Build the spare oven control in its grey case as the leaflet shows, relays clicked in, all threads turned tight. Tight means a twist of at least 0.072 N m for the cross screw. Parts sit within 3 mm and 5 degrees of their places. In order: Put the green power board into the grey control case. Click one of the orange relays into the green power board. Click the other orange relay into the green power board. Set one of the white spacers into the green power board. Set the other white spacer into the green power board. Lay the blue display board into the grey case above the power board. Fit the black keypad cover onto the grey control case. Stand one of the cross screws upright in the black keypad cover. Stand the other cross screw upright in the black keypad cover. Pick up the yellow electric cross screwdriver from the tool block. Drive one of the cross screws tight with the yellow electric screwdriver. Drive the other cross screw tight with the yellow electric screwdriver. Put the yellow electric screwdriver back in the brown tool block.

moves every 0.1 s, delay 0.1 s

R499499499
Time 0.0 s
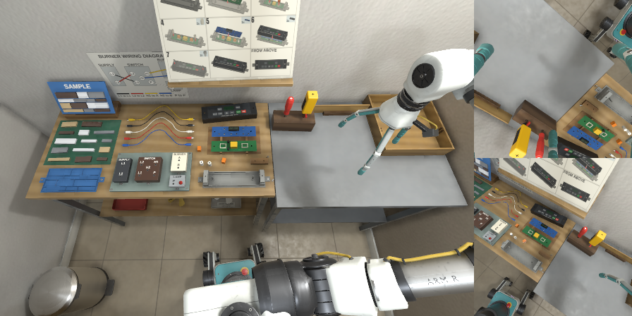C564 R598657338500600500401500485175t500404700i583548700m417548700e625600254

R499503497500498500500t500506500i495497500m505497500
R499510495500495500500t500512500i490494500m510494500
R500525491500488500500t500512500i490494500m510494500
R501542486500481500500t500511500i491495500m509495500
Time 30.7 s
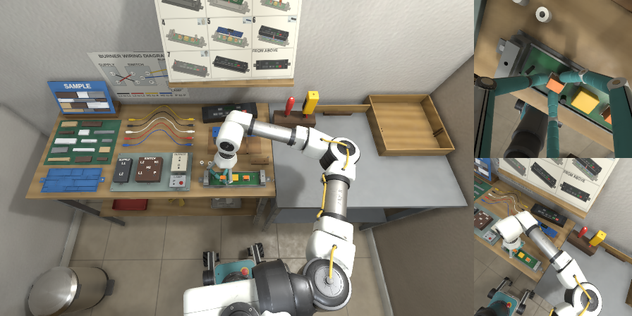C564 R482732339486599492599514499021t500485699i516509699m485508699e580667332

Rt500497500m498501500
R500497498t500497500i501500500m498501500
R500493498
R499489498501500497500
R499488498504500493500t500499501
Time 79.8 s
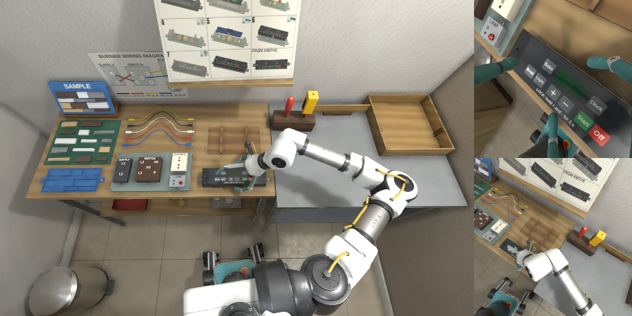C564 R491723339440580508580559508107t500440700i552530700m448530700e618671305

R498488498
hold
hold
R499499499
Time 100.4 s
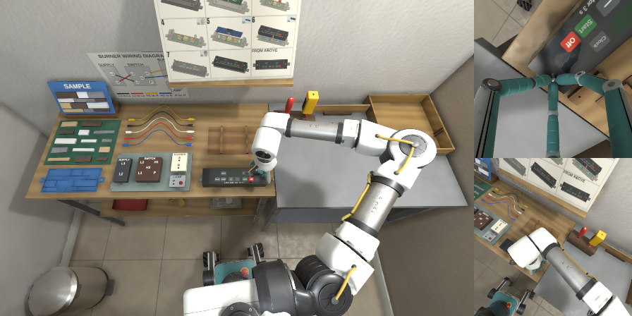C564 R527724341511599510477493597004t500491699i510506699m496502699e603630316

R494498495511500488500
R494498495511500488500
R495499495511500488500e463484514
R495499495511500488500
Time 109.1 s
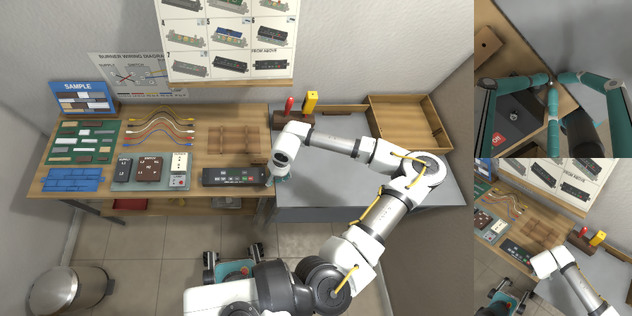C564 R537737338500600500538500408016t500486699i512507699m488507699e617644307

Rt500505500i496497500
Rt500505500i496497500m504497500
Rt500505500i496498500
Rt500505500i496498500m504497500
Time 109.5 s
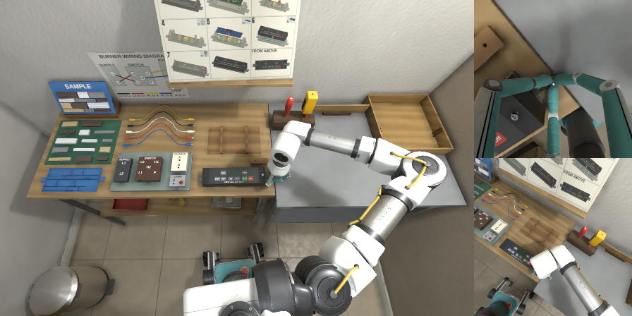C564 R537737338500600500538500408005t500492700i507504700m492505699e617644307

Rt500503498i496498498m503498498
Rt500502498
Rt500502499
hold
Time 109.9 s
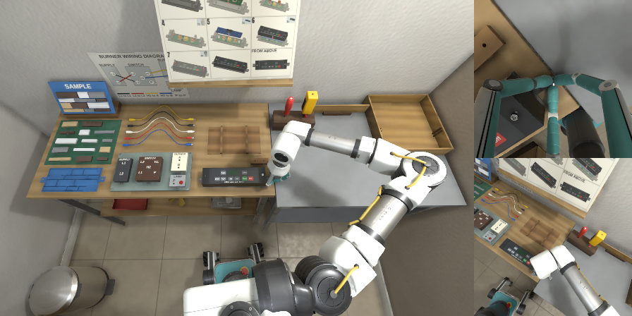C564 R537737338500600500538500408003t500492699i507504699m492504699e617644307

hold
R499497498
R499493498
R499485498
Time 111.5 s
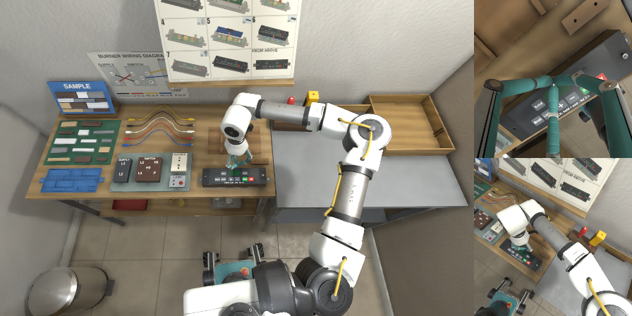C564 R492718351501600499538499408003t500493699i507504699m492505700e576631330

R428504521
R437517518
R449529514
R464538509
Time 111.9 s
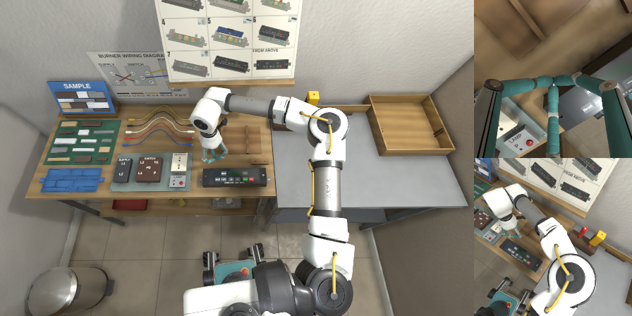C564 R473721357501600499538499408003t500493699i507504699m492505700e559633335

R477539506
R488531503
R495522501
Ri497500499m504498498
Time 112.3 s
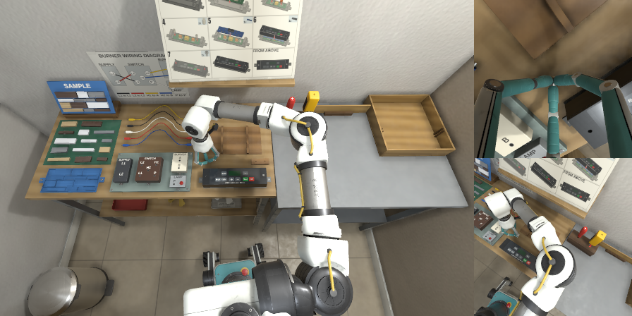C564 R465733359501600499538499408003t500493699i507504699m492505700e549641337

R499504499
hold
hold
Rt500501500i499500500m502499500
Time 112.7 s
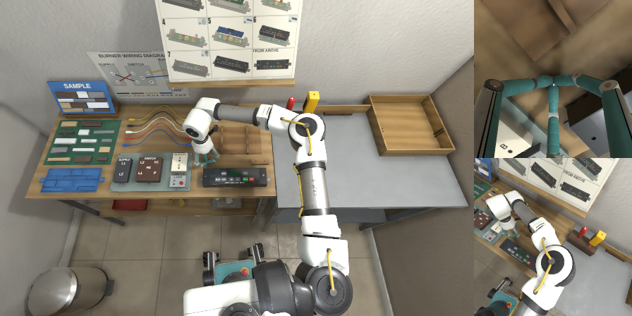C564 R465735360501600500538500408003t500493699i507504699m492505699e549642337

Rt500499500i500499500m500500501
Ri501500500m499500500
Rt500498500i501501500m499501500
Rt500498500i502502500m498501499
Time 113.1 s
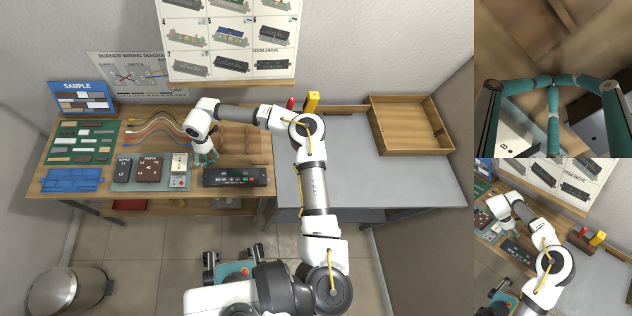C564 R465735360500600500538500408005t500492699i508504699m491505700e548642337

Rt500496500i503502500m497502500
Rt500494500i505502500m496502500
Ri504502500
hold
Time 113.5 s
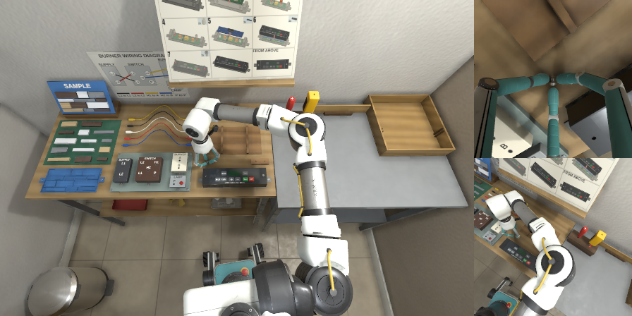C564 R465735360500600500538500408015t500486700i512507699m488508700e548642337

hold
R499499498
R497498496
R496497494
R495496493
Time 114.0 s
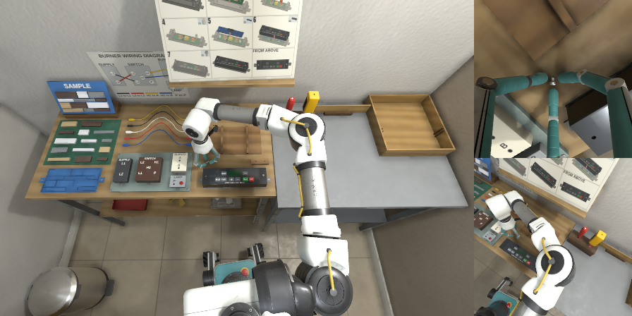C564 R465735359500600500538500408018t500484700i513508699m487508700e548642337

R496497494
hold
hold
hold
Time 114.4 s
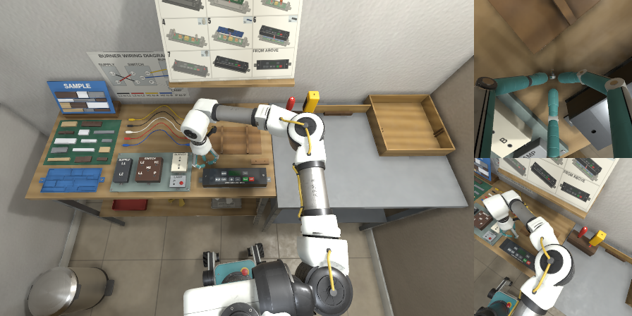C564 R464735358500600500538500408018t500484700i513508699m487508700e548642337

R499501499
R499502499500500501500
R499504499
R499504499
hold
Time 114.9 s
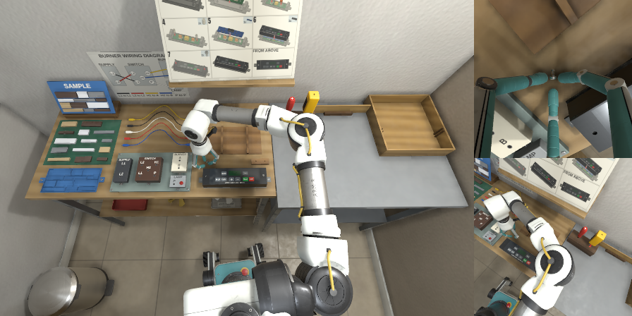C564 R463736358500600500538500408018t500484700i513508699m487508700e548642337

hold
Rt500503500i498499500m502498500
Rt500505500i496498500m504497500
Rt500505500
Rt500505500i496498500m504497500
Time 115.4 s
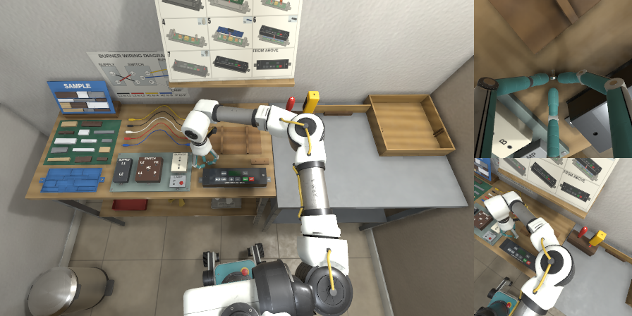C564 R463736358499600500538500408013t500487700i512507699m489507699e548643337

Rt500505500i496498500m504497500
Rt500501500i501500500m504498500
Rt500499500i501500500m504498500
Rt500502499i499499499m501500499
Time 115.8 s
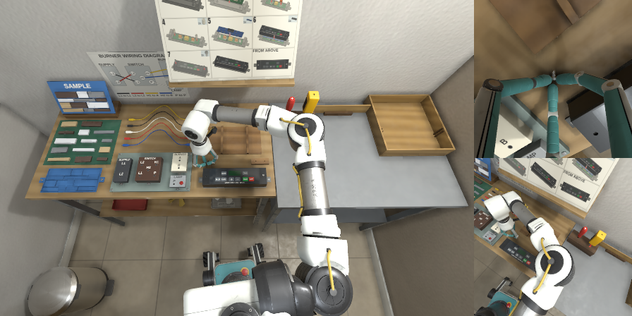C564 R463736358499600500538500408005t500491700i510506699m494503699e548643337

Rt500503499i497498499
hold
Ri498498500
Rt500502500m501499500
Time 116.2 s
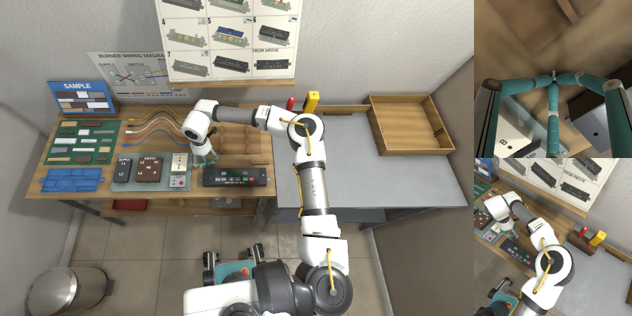C564 R463736358499600500538500408005t500491699i510506699m495503698e548643337

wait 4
R500500499
hold
R500499499
R500498499
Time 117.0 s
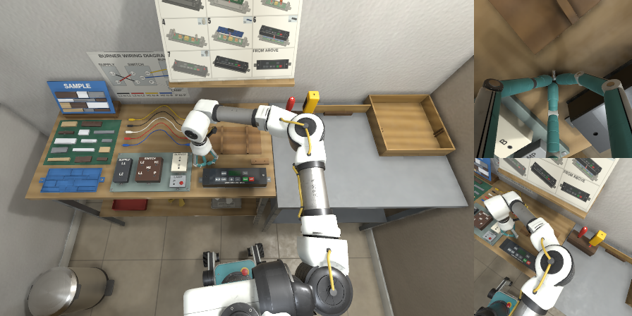C564 R463736358499600500538500408004t500491700i510506700m496503699e548642337

R500496498
R499494498
R499493499
R499494499
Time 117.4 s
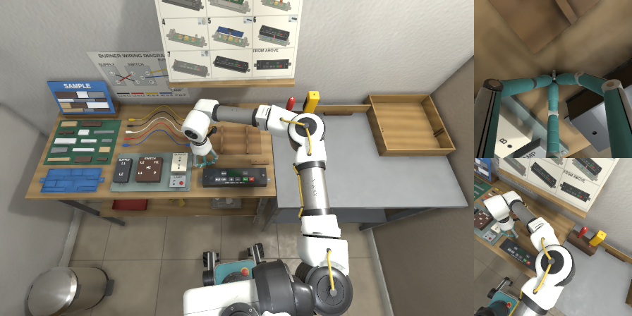C564 R463735358499600500538500408004t500491700i510506700m496503699e548642337

Ri497498499
hold
hold
R499495499
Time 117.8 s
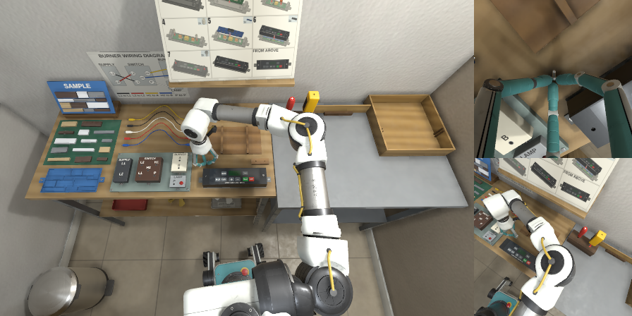C564 R463734358499600500538500408004t500491700i509507700m496503699e548641337

R499491499
R499481499
R500473497499500500500e502487498
R500464489496500503500e511485497
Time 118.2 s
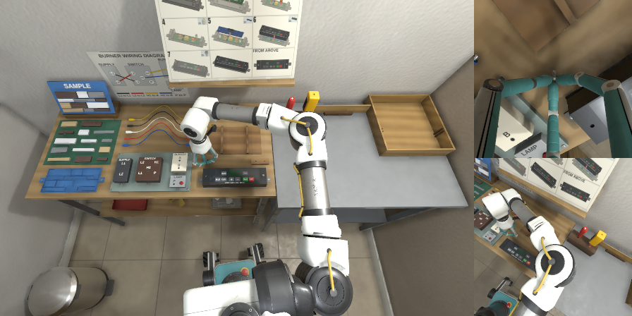C564 R463731358499600500538500408004t500491700i509507700m496503699e548640337

R501462478492500506500
R501473464489500508500
R501488454488500509500
R500499454488500508500
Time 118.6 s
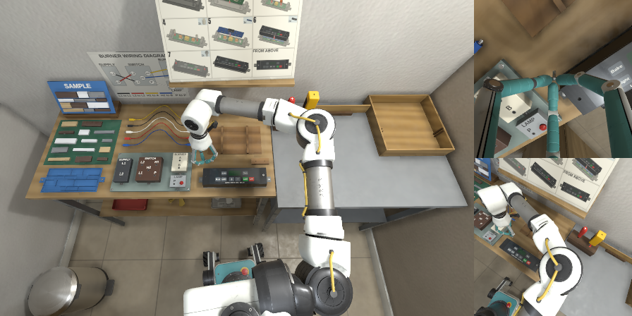C564 R463721352494600493538496408004t500491700i509507700m496503699e554636336

R500502460490500507500
R500501470493500505500
R500501480495500504500
R499500488
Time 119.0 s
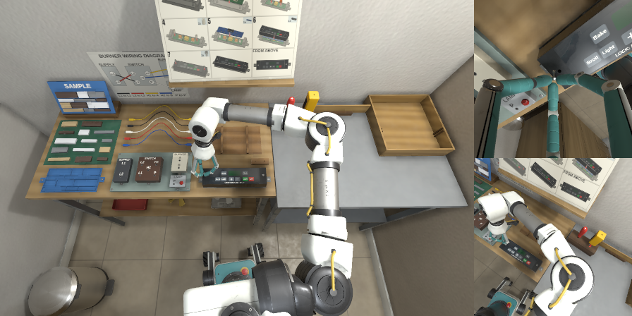C564 R463721338486597482539488409004t500491700i509507700m496503699e561641336

Ri499497499
hold
hold
hold
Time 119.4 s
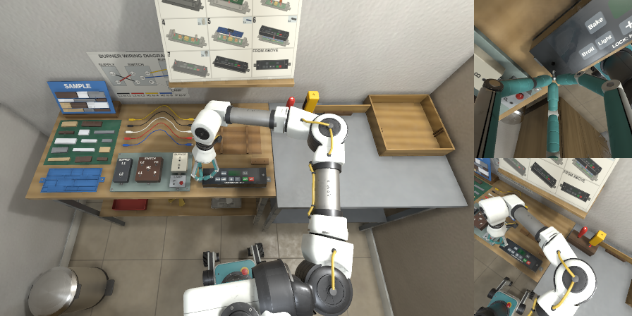C564 R463721335484596479539487409004t500491700i510506700m496503699e562642336

R501500501496500502500
R502501503493500505500
R503502505488500508500
R504502506485500511500
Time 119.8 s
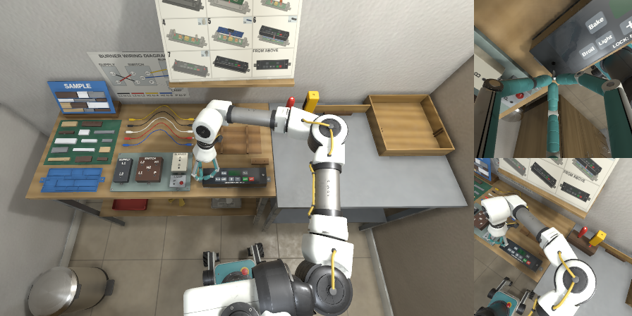C564 R463721335482595476540485410004t500491700i510506700m496503699e564644336

R504502506483499512500
R504502506482499513500
R504503506482500513500
R504504506482500512500
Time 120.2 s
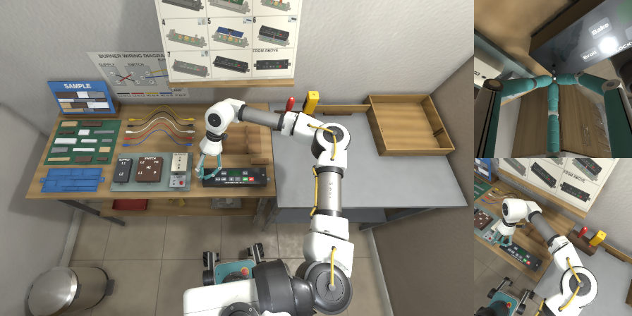C564 R464721336469585457544472414004t500491700i510506700m496503699e570657335

R504504505482500512500
R503504505482500512500
R502504504484500511500
R502505504486500510500
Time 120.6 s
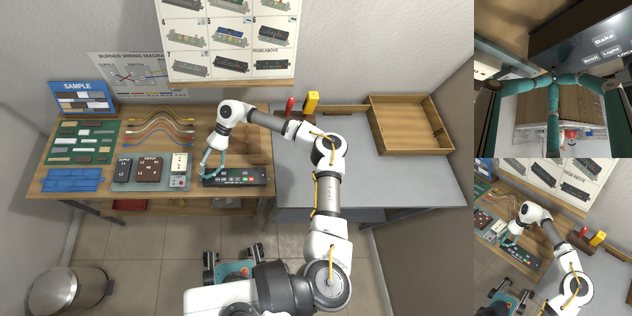C564 R464722337460571442548462421004t500491700i510506700m496503699e571666334

R501504503491500507500
R501504501
R500502500
R500502499
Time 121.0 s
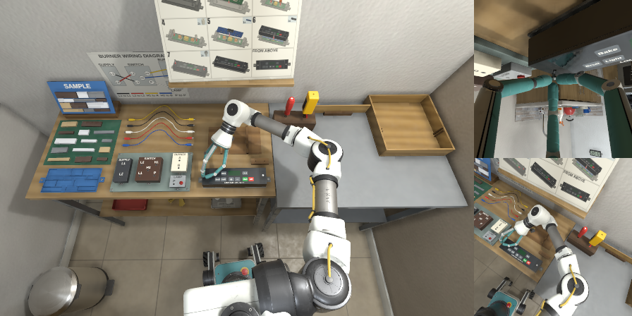C564 R465722338454559434551457426004t500491700i510506700m496503699e571673333

hold
hold
hold
hold
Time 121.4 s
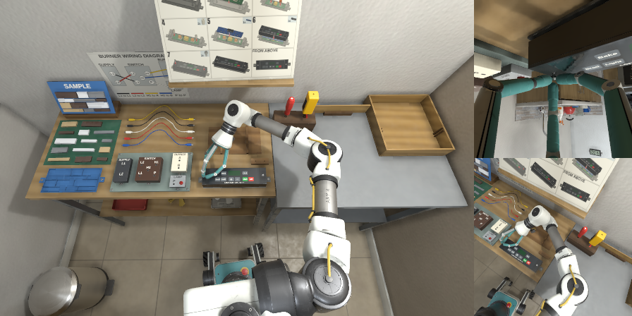C564 R465723339453559434551457426004t500491700i510506700m496503699e571674333

R500498500
R501498500
R501498501
R501499501
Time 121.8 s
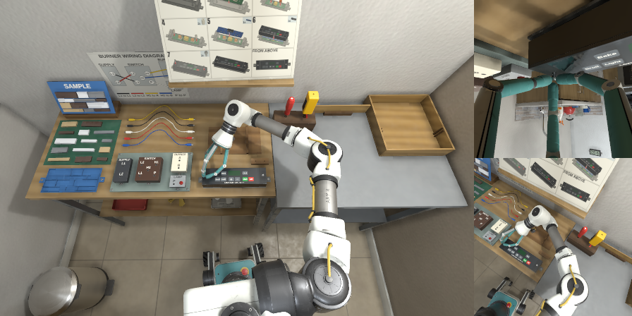C564 R465723339454559434551457426004t500491700i510506700m496503699e571674333

R501499501
R501499501
hold
Ri497498499
